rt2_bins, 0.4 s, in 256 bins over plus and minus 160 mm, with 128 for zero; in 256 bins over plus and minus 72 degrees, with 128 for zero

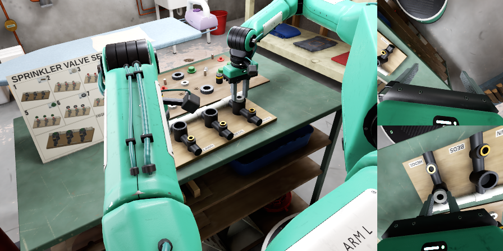R 446 -234 90, 1 0 -100, 71 71 1, 34. L 500 286 240, 0 0 -100, 0 100 0, 110. Base. Camera 255 620 629, 34 -72 -61, -93 -37 -8

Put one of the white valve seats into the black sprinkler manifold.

0 128 128 125 128 127 128 143 128 128 128 128 128 128 0 128 128 128
